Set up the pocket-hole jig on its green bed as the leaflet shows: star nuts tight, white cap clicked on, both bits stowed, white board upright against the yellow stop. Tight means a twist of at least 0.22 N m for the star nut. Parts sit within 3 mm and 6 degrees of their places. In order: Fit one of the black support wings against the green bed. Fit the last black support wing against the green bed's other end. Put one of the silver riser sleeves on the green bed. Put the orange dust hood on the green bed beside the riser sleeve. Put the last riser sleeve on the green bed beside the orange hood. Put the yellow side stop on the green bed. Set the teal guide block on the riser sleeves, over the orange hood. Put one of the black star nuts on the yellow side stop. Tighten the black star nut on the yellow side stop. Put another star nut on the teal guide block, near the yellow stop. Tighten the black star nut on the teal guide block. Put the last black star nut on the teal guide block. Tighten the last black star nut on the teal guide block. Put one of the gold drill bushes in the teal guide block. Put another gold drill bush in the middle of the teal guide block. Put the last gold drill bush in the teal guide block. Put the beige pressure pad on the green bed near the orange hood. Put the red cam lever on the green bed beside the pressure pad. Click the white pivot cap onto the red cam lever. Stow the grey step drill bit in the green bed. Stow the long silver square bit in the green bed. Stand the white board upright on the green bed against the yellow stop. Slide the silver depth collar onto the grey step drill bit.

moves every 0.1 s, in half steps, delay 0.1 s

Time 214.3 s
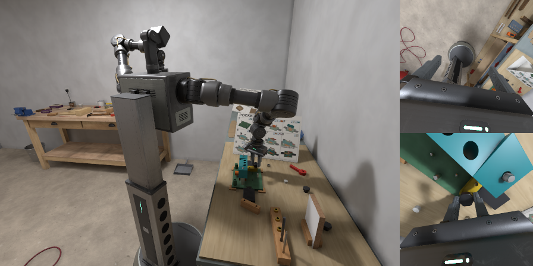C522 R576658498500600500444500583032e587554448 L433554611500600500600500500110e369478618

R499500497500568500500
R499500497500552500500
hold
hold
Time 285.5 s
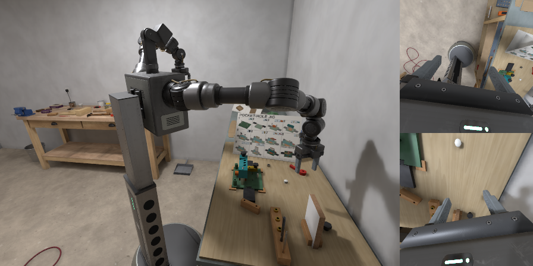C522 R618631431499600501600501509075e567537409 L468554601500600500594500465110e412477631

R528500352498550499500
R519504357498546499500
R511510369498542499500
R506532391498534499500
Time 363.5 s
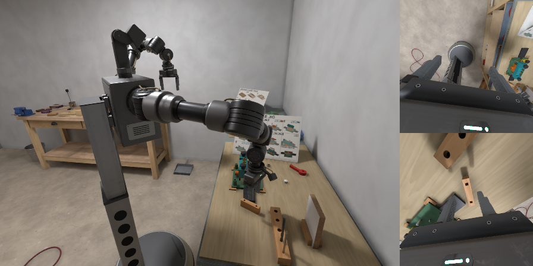C522 R553653421500600500432500427050e529547379 L451554579500600500589500455110e397478614

R499510502
hold
hold
hold
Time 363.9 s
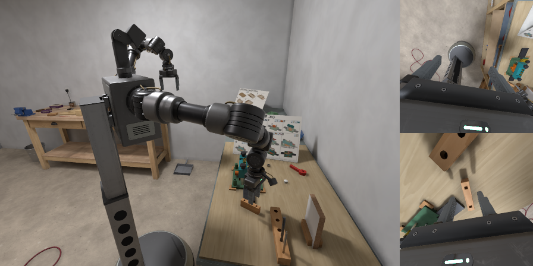C522 R553655421500600500432500427050e529548379 L451554579500600500589500455110e397478614

R498504499
R496510498
R496522498500502500500
R498532499500502500482
R500534500
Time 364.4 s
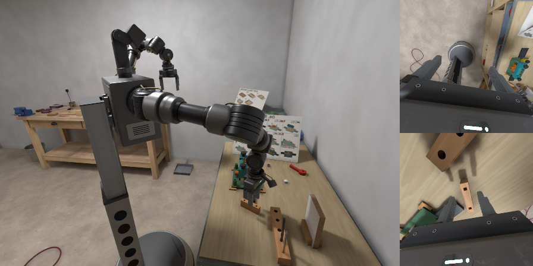C522 R553658421500600500431500427050e529550380 L451554579500600500589500455110e397478614

R500530500
R500520500
R500512500
R498504499
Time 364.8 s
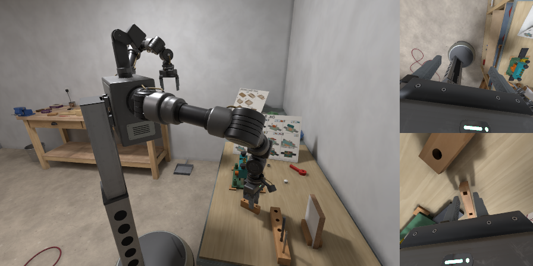C522 R553663421500600500431500427032e530552381 L451554579500600500589500455110e397478614

hold
hold
R500500500500500500468
hold
hold
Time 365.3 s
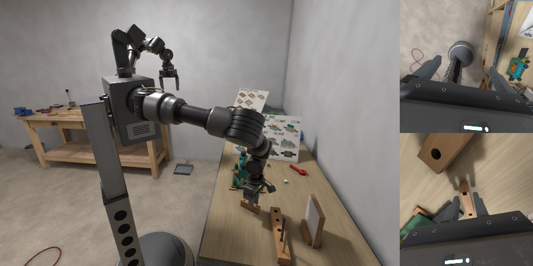C522 R553663421500600500431500427020e530553381 L451554579500600500589500455110e397478614

hold
hold
hold
R500488500
R502474501
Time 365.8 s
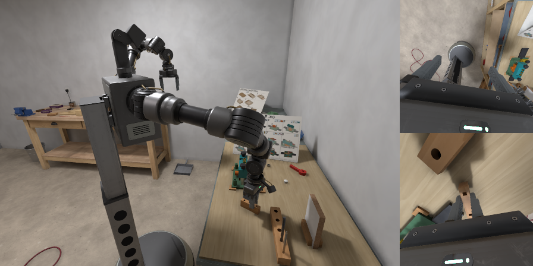C522 R553663421500600500431500427019e530552381 L451554579500600500589500455110e397478614

R509444504501502498500
R522424510500508500500
R552422526500520500500
R581438544499534502500e534472555
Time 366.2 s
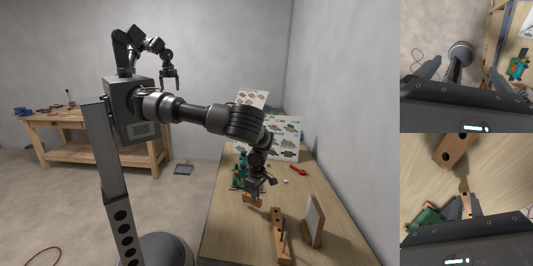C522 R559649424500600501425501433019e530547380 L450554579500600500589500455110e397478614

R603466569499548502500e550484593
R609486589498558499500
R588500606498564499500
R560500615499566497500
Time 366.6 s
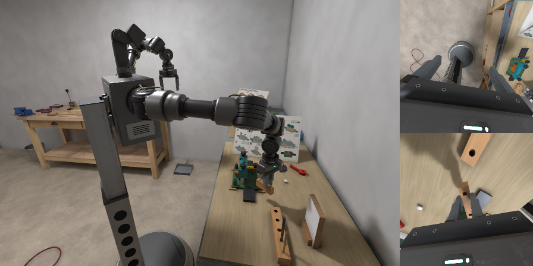C522 R577647441499600500406499465019e539546400 L451554579500600500589500455110e397478614

R522498622501566498500
R490498623501562498500
R464498618500556500500
R450500611500550500500
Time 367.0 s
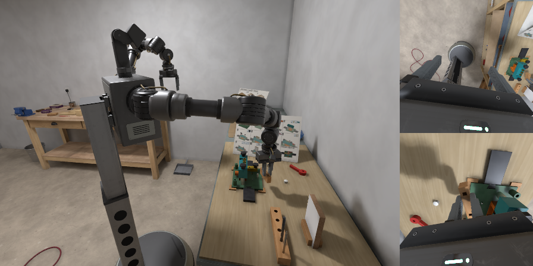C522 R575646463500600500400500504019e543551417 L451554579500600500589500455110e397478614

R449502589500540500500e505510551
R452506568502530501500
R466520542502518501500
R478532523502510501500
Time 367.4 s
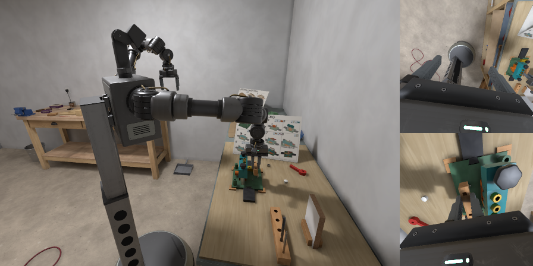C522 R566649475500600500402500522019e544553425 L451554579500600500589500455110e397478614

R491532509500504500500
R498522504
R500512500
R500504500
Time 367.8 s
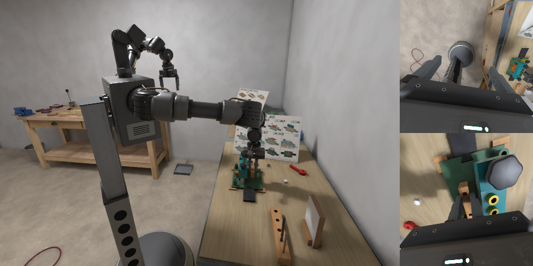C522 R566653476500600500403500523019e543556427 L451554579500600500589500455110e397478614

hold
hold
hold
hold
R500500500
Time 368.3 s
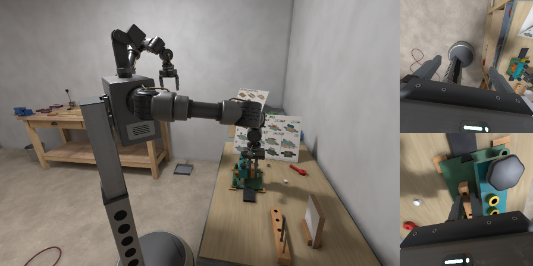C522 R566653476500600500403500523019e543556427 L451554579500600500589500455110e397478614

R500504500
R500508500
R501512498
R501512498
R500512500
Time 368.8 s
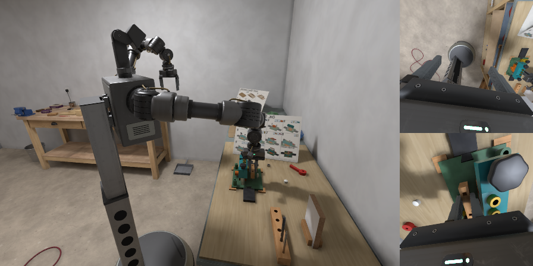C522 R566654476500600500403500523019e543558427 L451554579500600500589500455110e397478614

R500510500
R500508500
R500508500
R499510502
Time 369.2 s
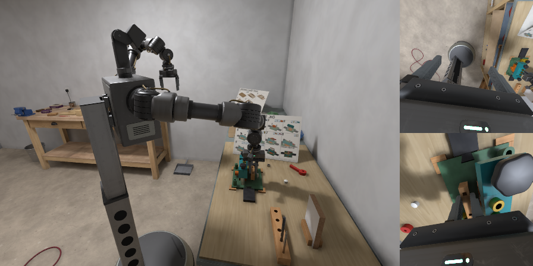C522 R566656476500600500403500523019e543559428 L451554579500600500589500455110e397478614

R500512500
R500512500500502500500
R500512500
R498510499
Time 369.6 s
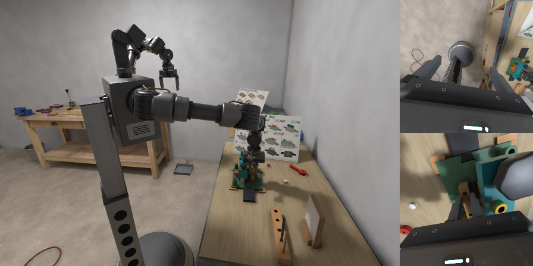C522 R566659476500600500403500524019e543560428 L451554579500600500589500455110e397478614

hold
hold
hold
R501500498500500500510
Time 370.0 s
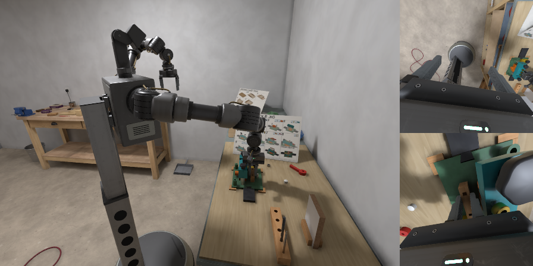C522 R566659476500600500403500524019e543561428 L451554579500600500589500455110e397478614

R501500498500500500506
hold
hold
hold
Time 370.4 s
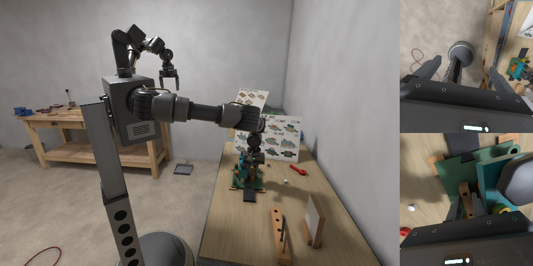C522 R566660476500600500403500524025e543561428 L451554579500600500589500455110e397478614

hold
R499496502
R499488502
R502472501
R510448498
R524430496500498500500
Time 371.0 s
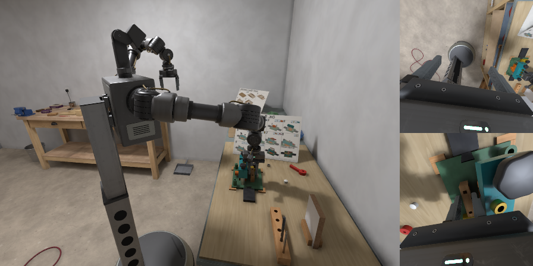C522 R567655476500600500403500524025e543558427 L451554579500600500589500455110e397478614

R549428489500496500500
R563442478500496500519e505456504
R561462462500494500500
R542478447500494500500
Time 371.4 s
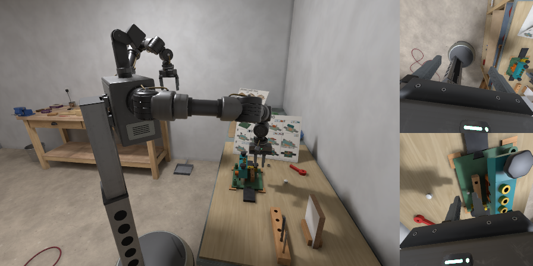C522 R578643471500600500402500521044e544550427 L451554579500600500589500455110e397478614

R512488435500494500500
R488492435500496500500
R473494444500496500500
R471494458
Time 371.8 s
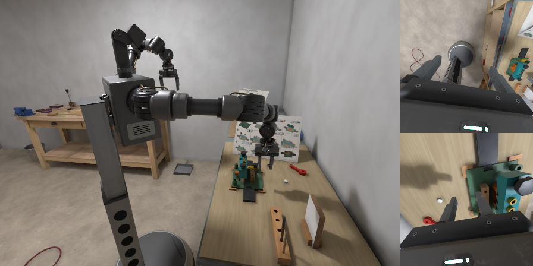C522 R577642461500600501402500518044e543549416 L451554579500600500589500455110e397478614

R480496476
R490498489
hold
hold
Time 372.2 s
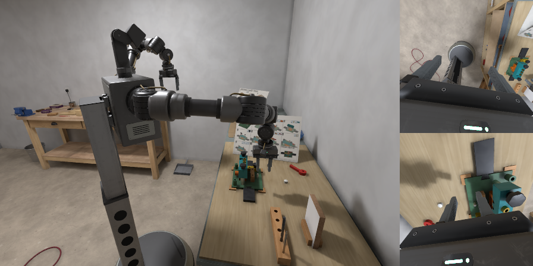C522 R574641458500600501402500518044e542548411 L451554579500600500589500455110e397478614

hold
hold
B505500507
B515500522
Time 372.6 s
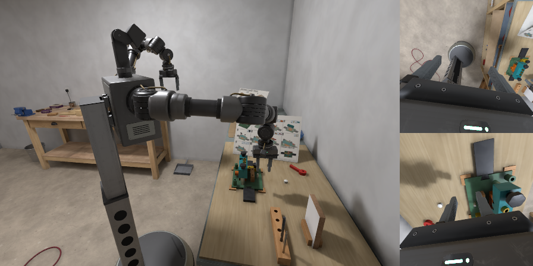C522 R575641459500600501401500517044e543548412 L450553580501600500590500456110e397478614

R503502503 B527501541
R507504510 L507504510 B537502558
R507504514497498501500 B544503569
L501504512 B548503572
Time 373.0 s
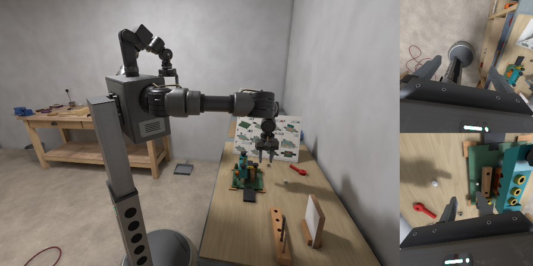C522 R590642497500600500400500500044e563548440 L447554595500600500596500471110e390478619

B547503570
B541503562
B532502550
B521501532
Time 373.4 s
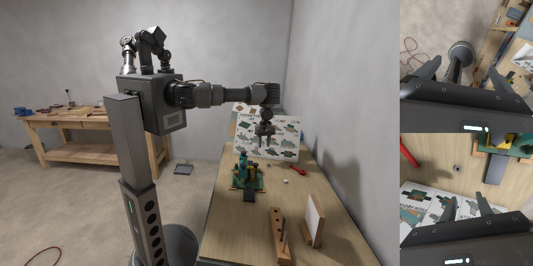C522 R597642533500600500401500485044e581548479 L442554609500600500599500486110e379478624

R497498492 B510501513
R499498488 L500496491
hold
L501498494
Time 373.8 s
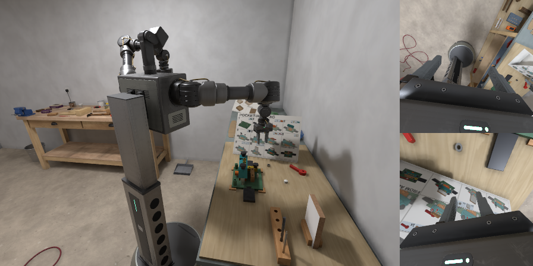C522 R597641537500600500402500482044e583548484 L440554610500600500599500488110e378478625

R501500503
hold
hold
hold
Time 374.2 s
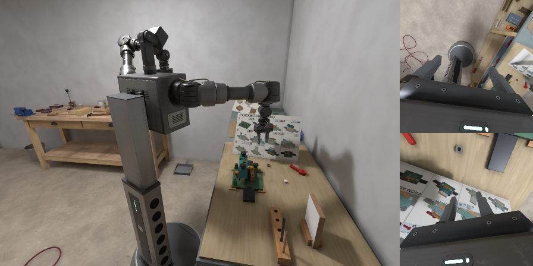C522 R598641538500600500402500483044e583548484 L441554611500600500599500488110e379478625

hold
hold
hold
B500500500
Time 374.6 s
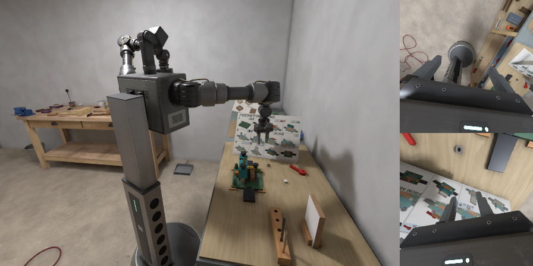C522 R598641537500600500402500483044e583548484 L441554610500600500599500488110e379478625

R503500499
R509502491500498500500
R524508471500496500500
R541514453500494500500
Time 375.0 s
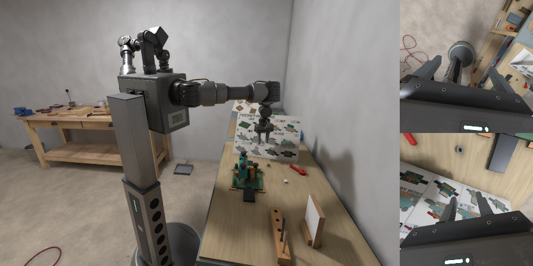C522 R600642534500600500402500481044e584548482 L440554610500600500599500488110e379478625

R565520430500492500500
R581524414500488500500
R591528401500486500500
R595530398500486500500
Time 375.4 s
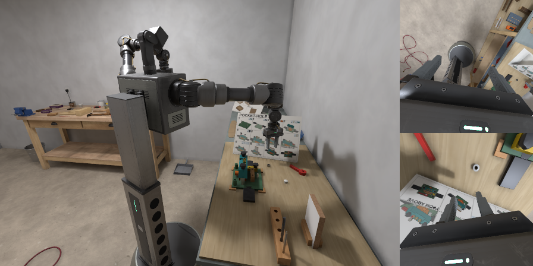C522 R613646521500600500403500475044e584550475 L441554610500600500599500488110e379478625

R591528401501486498500
R587526405501488498500e501514494
R577522418501488498500
R566518431498490499500
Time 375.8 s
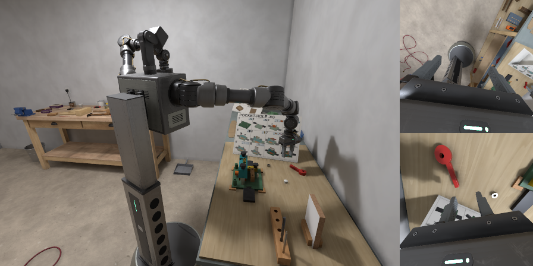C522 R630651503500600500406500467044e584553473 L441554610500600500599500488110e379478625

R546518451498492499500
R534518463
R521524479501498498500
R512530488
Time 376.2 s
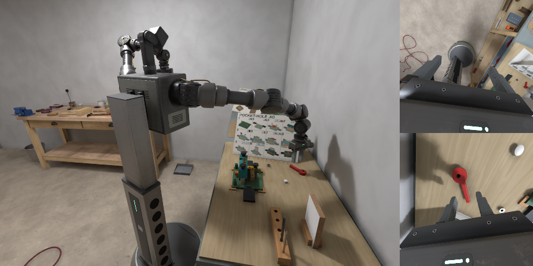C522 R637656495500600500407500463044e583559478 L441554610500600500599500488110e379478625

R504526495
R501516498
R500506500
hold
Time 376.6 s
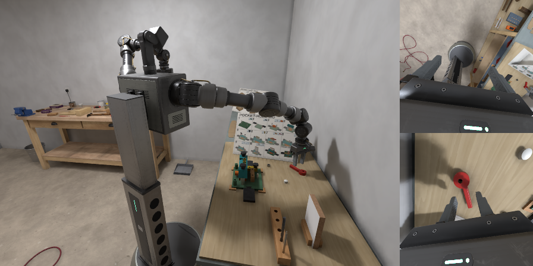C522 R638659495500600500407500463044e582562480 L441554610500600500599500488110e379478625

R500500500
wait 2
R500504500500498500500
R500512500
R501524498
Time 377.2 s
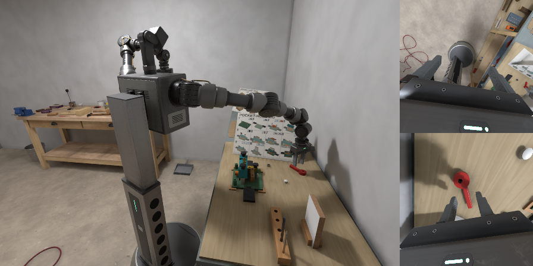C522 R638660495500600500407500462044e582563481 L441554610500600500599500488110e379478625

R501532498500500500482
R500536500
R502532501
R500522500
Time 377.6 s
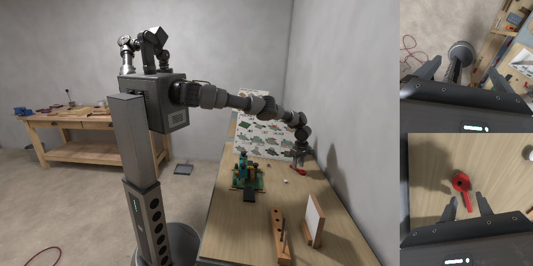C522 R638666495500600500407500462029e579570485 L441554610500600500599500488110e379478625

R500512500
R500504500500500500500
hold
hold
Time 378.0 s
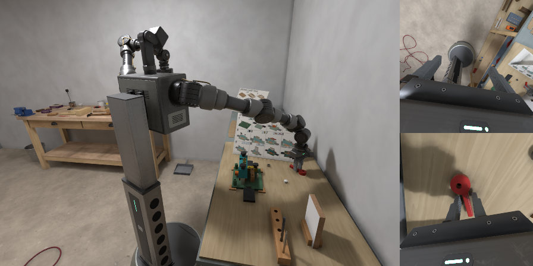C522 R638667494500600500407500462026e578572487 L441554610500600500599500488110e379478625

R500500500500500500474
hold
hold
hold
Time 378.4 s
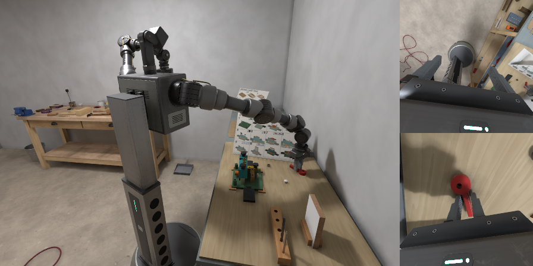C522 R638667495500600500407500462014e578573487 L441554610500600500599500488110e379478625

hold
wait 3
R498490499
R495478498500496500500
R485448493500484500500
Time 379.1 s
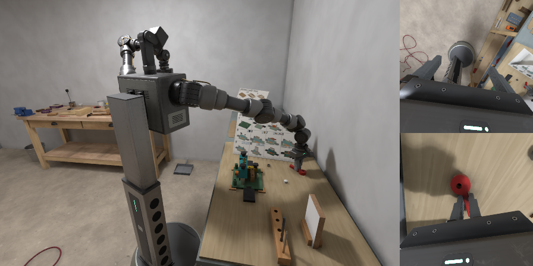C522 R638665494500600500408500461013e579570485 L441554610500600500599500488110e379478625

R474420490500470500500
R456396485500450500500
R439392479501434503500e511388375
R428410474501424503500e499414385
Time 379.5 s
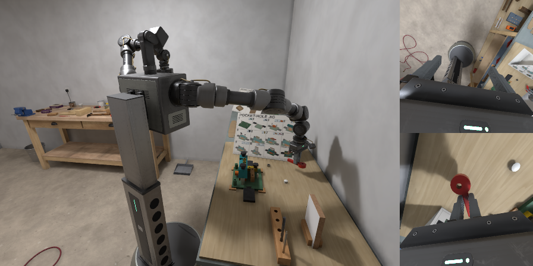C522 R630647491501600500426500433013e584551463 L441554610500600500599500488110e379478625

R425438472499420502500e489438403
R425468472499418502500
R427488473499418502500
R426498471499418502500
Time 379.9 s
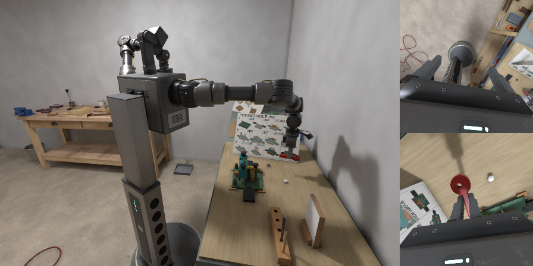C522 R617641487500600500464500407013e582542447 L440554610500600500599500488110e379478625

R426500471499416502500
R425500472501418503500
R425500472501418503500
R425500472499418502500
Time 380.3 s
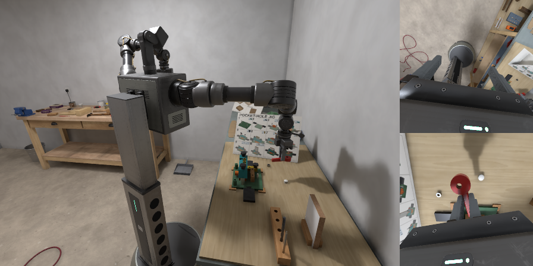C522 R603641481500600500517500401013e578542435 L441554610500600500599500488110e379478625

R427500471500418500500
R427500471500418500500
R427500471499418502500
R428498474499422502500
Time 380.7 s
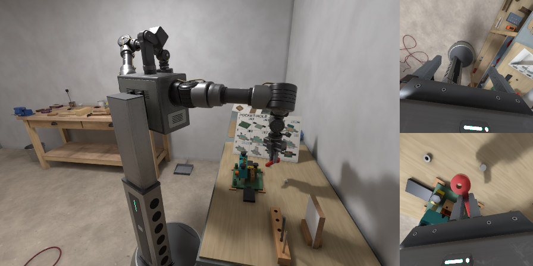C522 R590641476500600500565499424013e574543425 L441554610500600500599500488110e379478625

R432500476499424502500
R438500476502432501500
R447502480502442501500
R459512484500456500500
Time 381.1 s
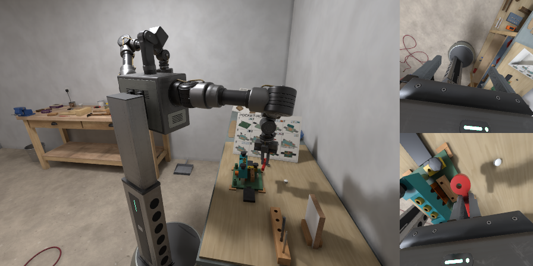C522 R577641471500600500593500464013e569544418 L441554610500600500599500488110e379478625

R470526489499466502500
R481542494499480502500
R490548498500490500500
R496540498500496500500
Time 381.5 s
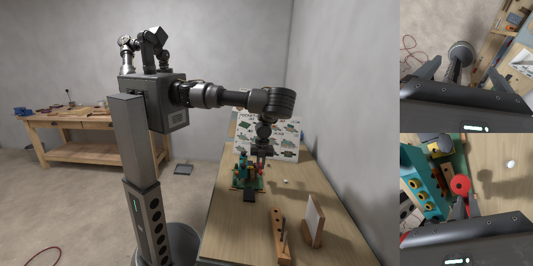C522 R574648470500600499597500476013e570546419 L441554610500600500599500488110e379478625

R498524499
hold
R500502500
hold
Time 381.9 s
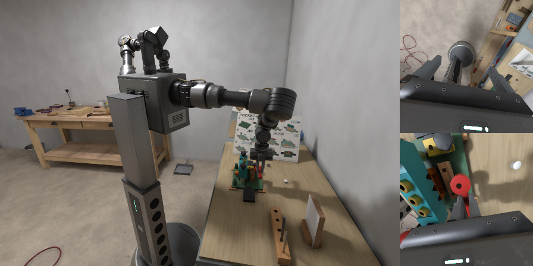C522 R574651470500600499597500477013e571546420 L441554610500600500599500488110e379478625

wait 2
R502502501
R501506503
R501510503501500498500
R502510501
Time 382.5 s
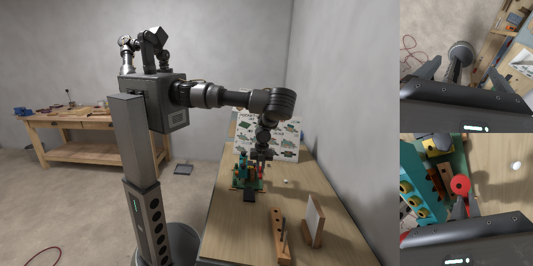C522 R574652470500600500597500477013e571547421 L441554610500600500599500488110e379478625

R502512501
R500510500
R500508500e498510504
R500508500
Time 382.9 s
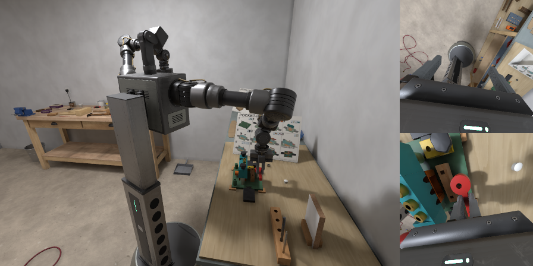C522 R574654470500600500597500477013e571547422 L441554610500600500599500488110e379478625

R498510499
R497512501
R497512501
R499512502
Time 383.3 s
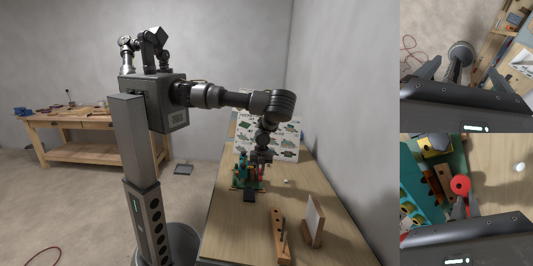C522 R574656470500600500597500477013e572549422 L441554610500600500599500488110e379478625

R500510500
R501512498
R500512500
R500512500
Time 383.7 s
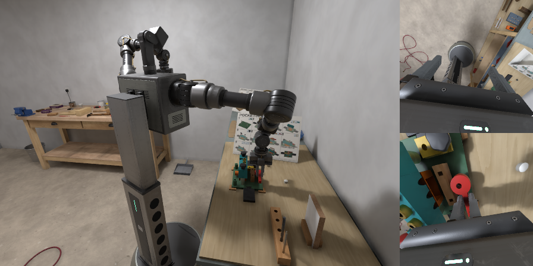C522 R574659470500600500597500477013e572549423 L441554610500600500599500488110e379478625

R500512500
R500512500
R500512500
R500510500
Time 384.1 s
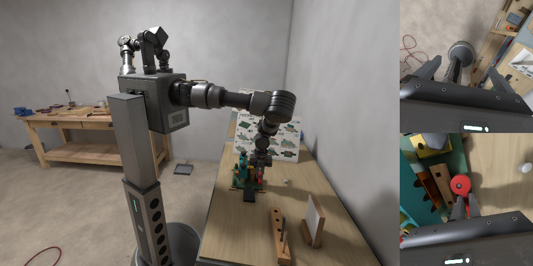C522 R574661470500600500597500477013e573550424 L441554610500600500599500488110e379478625

R500512500
R500512500
R500512500
R500508500
